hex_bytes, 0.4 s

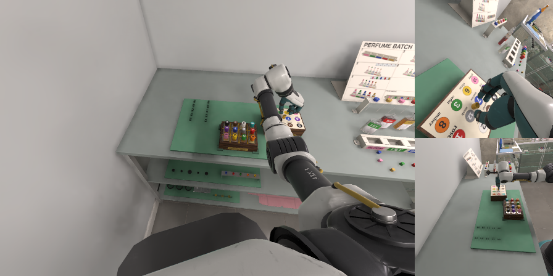R 361 562 571, 1 100 0, 100 -1 6, 22, tips 15 29 125, 24 65 125, 6 66 126, -10 40 66, -22 39 59. Base. Camera 673, 0 80 60, 100 0 0

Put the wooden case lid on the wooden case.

7F981D874800800800BD88097EA7FF7FF81F7FE80080C800800800800800800800800800800
